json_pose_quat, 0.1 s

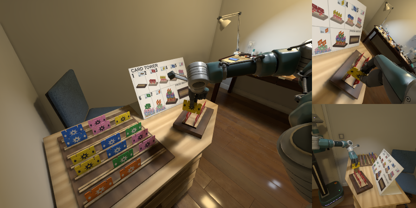R 283 -562 165, -1 -4 -100, -9 -99 5, 0, tips 15 40 124, 24 52 125, 6 52 125, -10 42 56, -22 41 51. Base. Camera 253 30 544, 29 -78 -56, -93 -36 2
{"arm": {"position": [0.283, -0.562, 0.165], "rotation": [0.022, 0.999, -0.047, -0.005], "gripper": 0.000, "thumb": [0.015, 0.040, 0.124], "index": [0.024, 0.052, 0.125], "middle": [0.006, 0.052, 0.125], "ring": [-0.010, 0.042, 0.056], "little": [-0.022, 0.041, 0.051]}, "base": [0.000, 0.000, 0.000]}

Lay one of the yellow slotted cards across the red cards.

{"arm": {"position": [0.277, -0.577, 0.158], "rotation": [0.025, 0.996, -0.083, -0.004], "thumb": [0.016, 0.051, 0.120], "index": [0.023, 0.047, 0.123], "middle": [0.006, 0.047, 0.123], "ring": [-0.010, 0.042, 0.057], "little": [-0.021, 0.041, 0.052]}}
